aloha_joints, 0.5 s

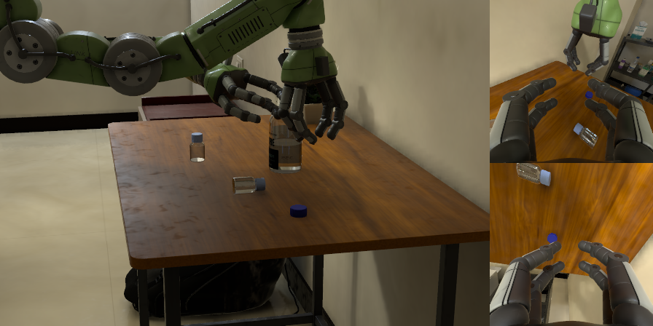R joints 5 15 53 52 115 150 94, 605 -256 139, 11 -6 -99, 95 31 9, 25, tips 18 -22 147, 18 18 147, -18 19 147, -18 -19 147. L joints -22 -41 93 42 67 -43 45, 549 -126 159, 57 -77 -29, -79 -61 6, 47, tips 19 32 146, 18 -31 146, -18 -31 146, -18 31 146. Torso joints 619. Camera 215 -1587 481, 19 94 -28, 98 -20 -1
[-0.383, -0.721, 1.616, 0.735, 1.173, -0.756, 0.785, 0.37, 0.019, 0.032, 0.146, 0.018, -0.031, 0.146, -0.018, -0.031, 0.146, -0.018, 0.031, 0.146, 0.087, 0.270, 0.926, 0.909, 2.001, 2.624, 1.637, 0.20, 0.018, -0.022, 0.147, 0.018, 0.018, 0.147, -0.018, 0.019, 0.147, -0.018, -0.019, 0.147, 0.619]

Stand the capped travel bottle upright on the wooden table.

[-0.585, -0.510, 1.686, 0.653, 0.520, -1.287, 1.996, 0.40, 0.019, 0.033, 0.147, 0.018, -0.033, 0.147, -0.018, -0.033, 0.147, -0.018, 0.033, 0.147, 0.248, 0.072, 1.023, 1.208, 2.074, 2.493, 1.558, 0.36, 0.018, -0.031, 0.146, 0.018, 0.031, 0.147, -0.018, 0.030, 0.146, -0.018, -0.031, 0.147, 0.614]
